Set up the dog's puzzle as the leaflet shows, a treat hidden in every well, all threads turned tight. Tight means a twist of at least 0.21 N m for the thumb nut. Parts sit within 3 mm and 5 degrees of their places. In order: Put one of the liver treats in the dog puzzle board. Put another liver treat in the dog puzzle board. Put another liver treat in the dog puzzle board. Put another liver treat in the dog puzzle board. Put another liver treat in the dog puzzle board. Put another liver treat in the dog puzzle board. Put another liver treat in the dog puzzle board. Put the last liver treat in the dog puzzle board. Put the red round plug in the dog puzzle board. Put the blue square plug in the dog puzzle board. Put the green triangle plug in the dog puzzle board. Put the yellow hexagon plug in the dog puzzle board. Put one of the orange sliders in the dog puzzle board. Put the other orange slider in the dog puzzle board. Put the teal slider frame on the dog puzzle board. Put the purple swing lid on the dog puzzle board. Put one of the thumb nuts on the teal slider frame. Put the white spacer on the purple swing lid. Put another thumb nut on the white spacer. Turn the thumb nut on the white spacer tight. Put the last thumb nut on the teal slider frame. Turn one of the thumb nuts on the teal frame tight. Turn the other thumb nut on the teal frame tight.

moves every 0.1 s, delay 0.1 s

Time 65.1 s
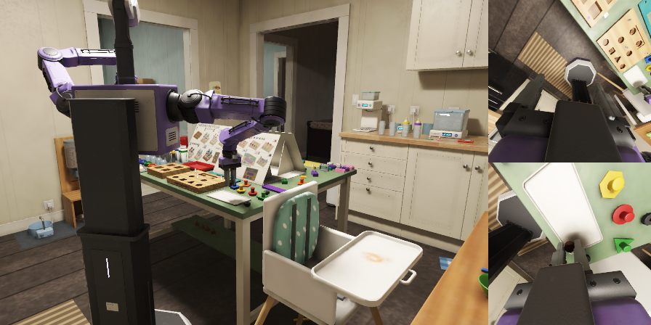C513 R483608596501600500588499547019e526517534 L350516662500600500598500481094e292470602

R440499554
R433500559
R431500560
R432500560e446498574
R433499559e446505562
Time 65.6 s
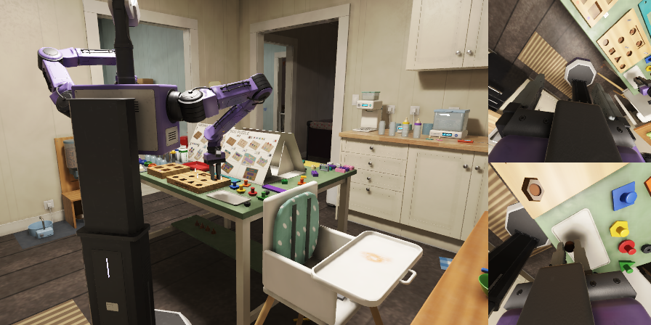C513 R462608617502600499589499546019e512499578 L350516662500600500598500481094e292470602

R433499559501500502500e444510554
R434499559e443515547
R434500560e442519541
R435500560e439522536
R435499560e437527531
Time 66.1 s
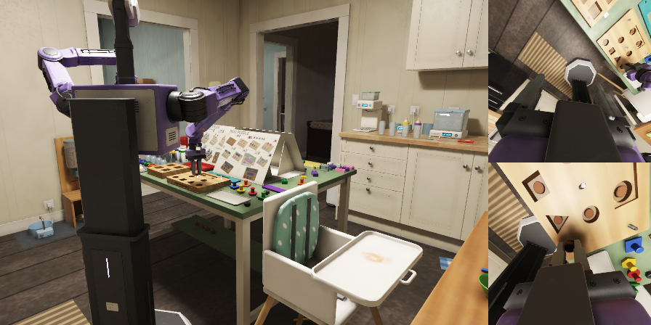C513 R436608641501600499588500547019e489503601 L350516662500600500598500481094e292470602

R436500559
R437503559
R446514549
R459527537
R475532522
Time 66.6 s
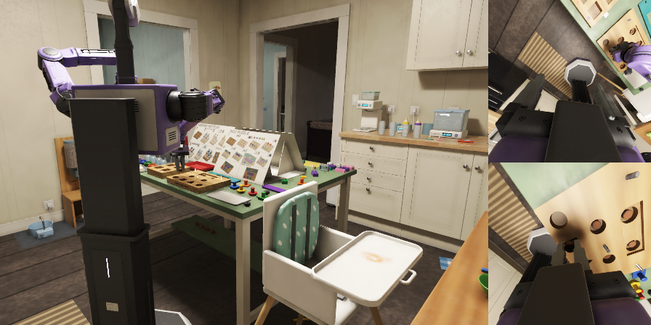C513 R411609665501600499588500547019e461516611 L350516662500600500598500481094e292470602

R488529511
R497519505
hold
R501504501
hold
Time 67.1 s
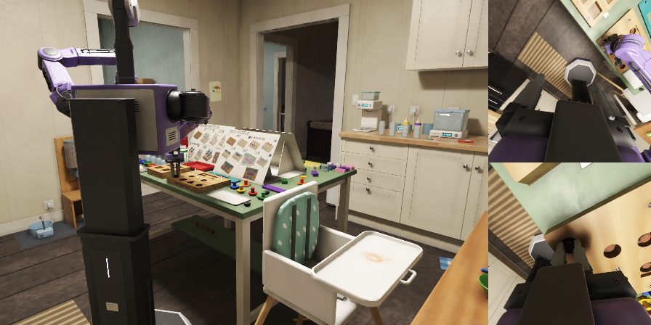C513 R404619670500600499589500547019e449527611 L350516662500600500598500481094e292470602

hold
hold
hold
R500500500500500500511
hold
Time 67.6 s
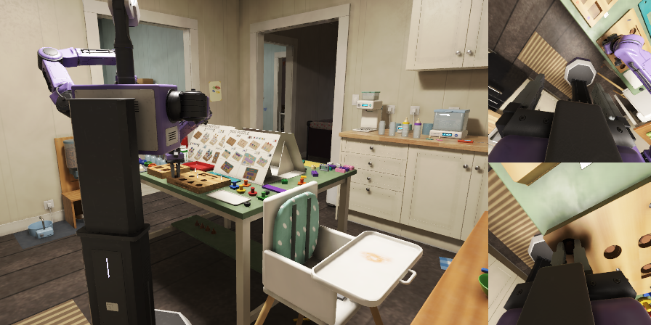C513 R404620671500600500588500547019e449527611 L350516662500600500598500481094e292470602

hold
hold
hold
hold
R500491500
R503481499e512487502
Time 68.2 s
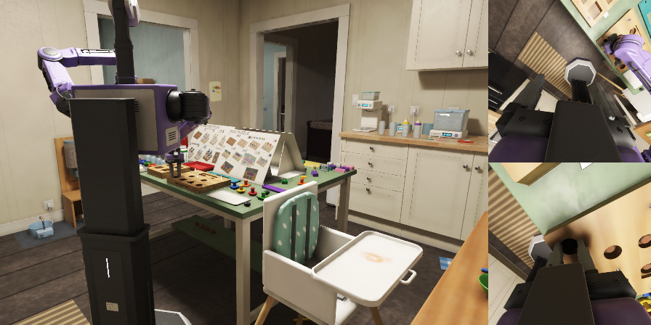C513 R404620671500600500588500547030e449527611 L350516662500600500598500481094e292470602

R517470492e532473503
R534466483500500500504e551463501
R553473473e565459494
R566484465e572464486
R573494460e571472480
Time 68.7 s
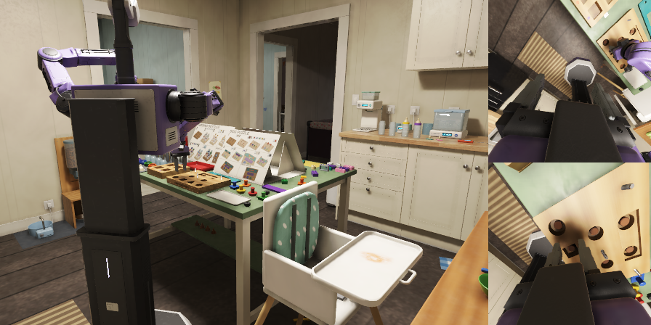C513 R415609665500600501588499547034e463516611 L350516662500600500598500481094e292470602

R576499459e570478473
R576500459e566483468
R576500459e563484462
R576500458e560488457
R576501458e557492452
